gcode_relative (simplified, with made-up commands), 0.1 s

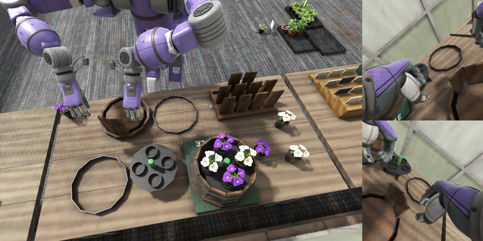R 475 -159 207, 1 0 -100, 90 44 1, 26, tips 15 26 125, 21 67 126, 4 68 126, -13 68 122. L 447 47 208, 1 0 -100, -99 -16 -1, 26, tips 15 -26 124, 21 -67 125, 4 -67 125, -12 -68 122. Base. Camera 810 340 838, -50 -13 -86, -22 98 -3

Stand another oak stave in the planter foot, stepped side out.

T2 G91 G1 X0.2 Y-0.2 Z-0.3 A0.0 B0.0 C0.0 S26.4
M100 (base) -16.1 12.9 2.3
